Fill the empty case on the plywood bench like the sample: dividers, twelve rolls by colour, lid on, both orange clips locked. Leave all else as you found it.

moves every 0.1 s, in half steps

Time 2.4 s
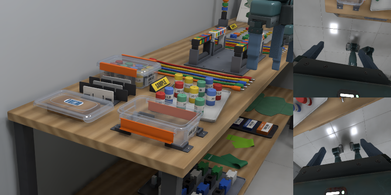C522 R612588541500600501563500578110e679545574 L566562450500600500563500578110e603508385

hold
B501501500
B502504501
B504507502
B507511502
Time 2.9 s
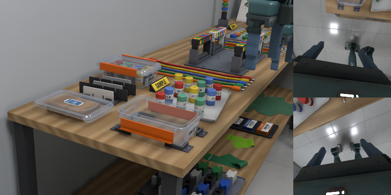C522 R610588540500600501563500578110e677545574 L565562449500600500562500578110e601508384

B510514503
B512518504
B513521504
B515524504
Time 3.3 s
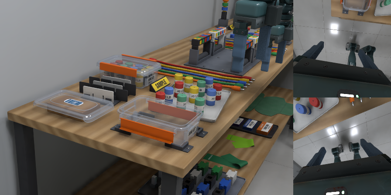C522 R601588536500600501562500579110e667545571 L556562445500600500562500579110e593508380

B517527505
B519529506
B520532507
B521534507
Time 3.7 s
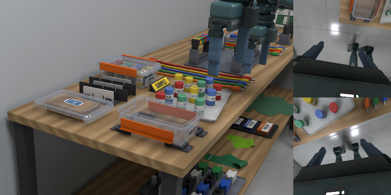C522 R586588530500600501560500580110e651545565 L543562438500600500560500580110e581508373

B522535507
B523536508
B524538508
B525539508
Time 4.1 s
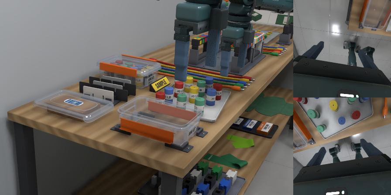C522 R566588521500600501559500581110e631545558 L525562428500600500558500581110e565508364

B525539508
B525539508
B524539508
B524538508
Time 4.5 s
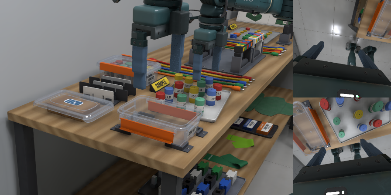C522 R546588511500600501557499582110e610545549 L507562417500600500556500583110e549508354

B524537508
B523535507
B521534507
B520532507
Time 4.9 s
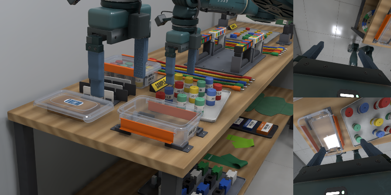C522 R527588501500600501555499584110e590545541 L491562406500600500554500584110e534508345

B519530506
B518527505
B516525505
B514522505
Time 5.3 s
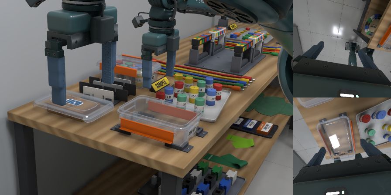C522 R513588494500600501553499585110e575545534 L478562398500600500553500585110e522508337

B512519504
B509515503
B507511502
B505508502
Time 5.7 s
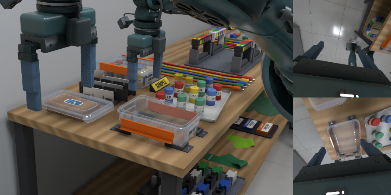C522 R505588489500600501552499585110e567545530 L471562393500600500552500585110e515508333

B503505501
hold
hold
R495496537506496511480
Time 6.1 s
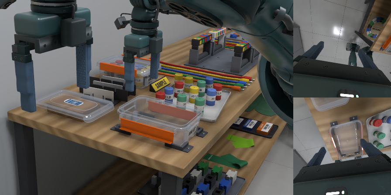C522 R503588488500600501552499585110e565545530 L470562392500600500552500585110e514508332

R487494573511494521460
R485490597513492527460
R483490603514490529460
R483490607516490530460
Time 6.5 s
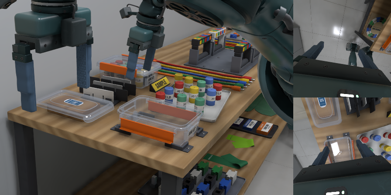C522 R500586507481598509547501588082e576544539 L470562392500600500552500585110e514508332

R484492604515490528460
R486500603513492525460
R487512605511494519460
R487526601507496512468
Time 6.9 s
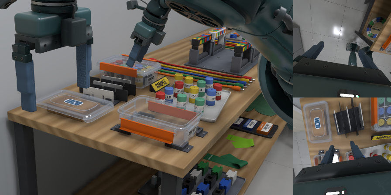C522 R497586530463591516541500591046e588546547 L470562392500600500552500585110e514508332

R490534594
R492534577502500504500
R494526556
R497516529
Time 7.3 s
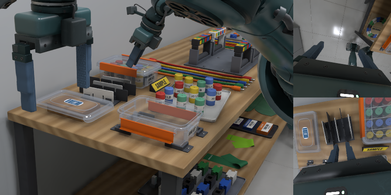C522 R495593547460590517540500592023e591549548 L470562392500600500552500585110e514508332

R500504509
R500500500
hold
hold
R500500500
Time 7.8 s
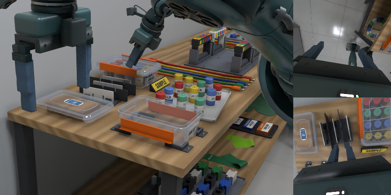C522 R495594548460590518540500592023e591549548 L470562392500600500552500585110e514508332

R491510505501500502500
R475528513503500505500
R464544522504502507500
R457552526505502509500
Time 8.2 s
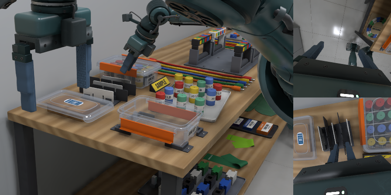C522 R489601551457588520541500591023e589552547 L470562392500600500552500585110e514508332

R464554522503502510500
R478550514
R489542506502500504500
R496532502
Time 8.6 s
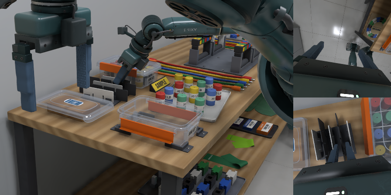C522 R484610554453586521541500591023e585557544 L470562392500600500552500585110e514508332

R500522500
R500510500
hold
hold
R500500500500500500478
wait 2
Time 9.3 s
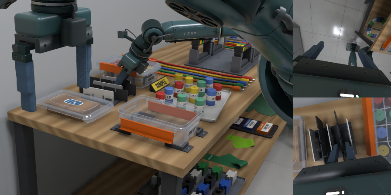C522 R484613554453586521541500591023e585559544 L470562392500600500552500585110e514508332

hold
hold
hold
hold
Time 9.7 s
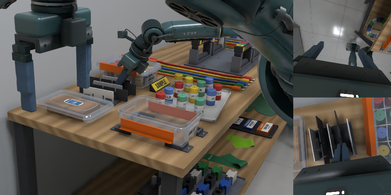C522 R484613554453586521541500591003e585559544 L470562392500600500552500585110e514508332

hold
hold
hold
R500476500
R500448500
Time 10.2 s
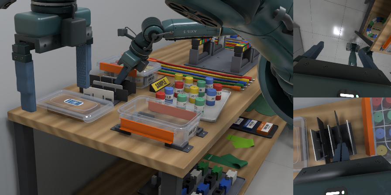C522 R484609554453586521541500591002e585558544 L470562392500600500552500585110e514508332

R502422499
R505412493
R518424465500502500500
R533448434500504500500
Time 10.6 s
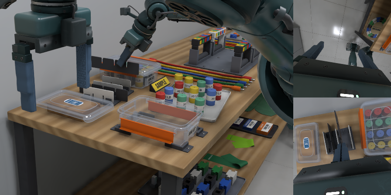C522 R487593549453586522542500591002e587551546 L470562392500600500552500585110e514508332

R544476414500504500500
R551498406499504498500
R552508403499504498500
R552510403500504500500
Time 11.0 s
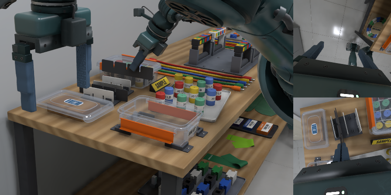C522 R498592529454585524545500589002e591549548 L470562392500600500552500585110e514508332

R554510402500504500500
R552510403499504498500
R551510402499504498500
R551508402500504500500
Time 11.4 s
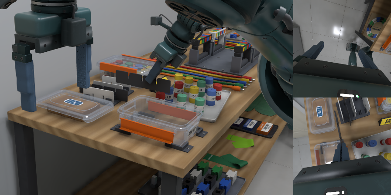C522 R509594508454585525548500588002e589550547 L470562392500600500552500585110e514508332

R552508403500504500500
R551508406497504499500
R542506422499504498500
R532504442
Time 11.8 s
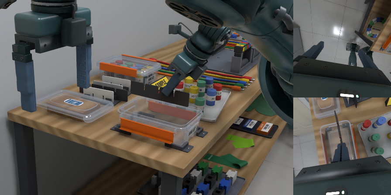C522 R520595490455585526550500586002e581552542 L470562392500600500552500585110e514508332

R517502468500502500500
hold
R499500498
hold
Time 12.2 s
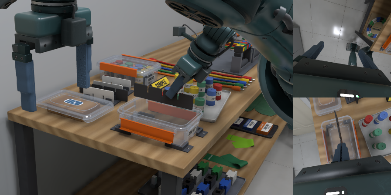C522 R521595487455585527551500586002e578553540 L470562392500600500552500585110e514508332

R500504500
R505528504
R507550508
R506552506
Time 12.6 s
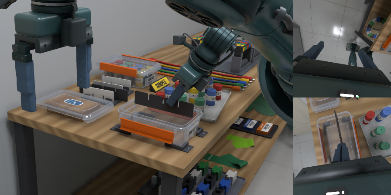C522 R522602488455585527551500586002e579555541 L470562392500600500552500585110e514508332

R504542503500502500500
R501536502
R500530500
R500516500
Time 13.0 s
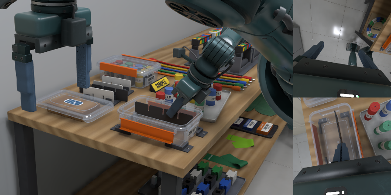C522 R522609488455585527552500586002e580560541 L470562392500600500552500585110e514508332

hold
hold
R502510499
R502518499
R500522500
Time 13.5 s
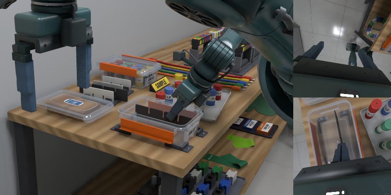C522 R522612488456585527552500586002e581561541 L470562392500600500552500585110e514508332

R498518501500500500510
R500510500
hold
hold
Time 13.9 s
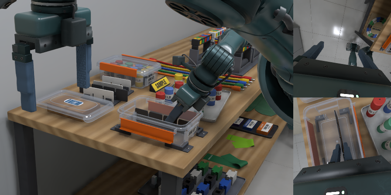C522 R522614488456585527552500586012e581562540 L470562392500600500552500585110e514508332

hold
hold
R500470500
R497440504
R485426519497498499500
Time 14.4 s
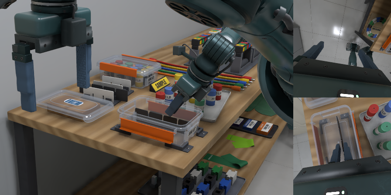C522 R522606489456585527551500586012e580559541 L470562392500600500552500585110e514508332

R474434539499496498503
R458454561498496496500
R446480577498496496505
R441492584498494496500
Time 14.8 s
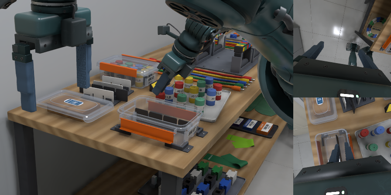C522 R514598500457587525549500587017e585552545 L470562392500600500552500585110e514508332

R441492584498494496500
R443492583498494496500
R442492586498494496504
R442492586498494496500
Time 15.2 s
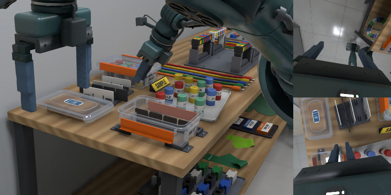C522 R499596521459589520545500589021e588550547 L470562392500600500552500585110e514508332

R444492581498494496500
R452494567499494498500
R464496551499496498500
R483496527
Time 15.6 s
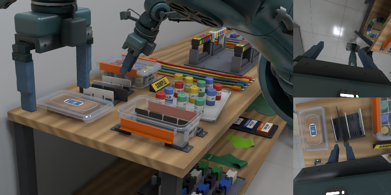C522 R490595535461590518542500591021e585549545 L470562392500600500552500585110e514508332

R495498507
hold
hold
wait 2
R482518510502500504500
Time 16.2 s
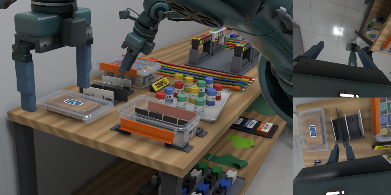C522 R490594535460590518542500591021e584549545 L470562392500600500552500585110e514508332

R462536518504500507500
R453550523505500509500
R453552523506500511500
R466548516505500509500
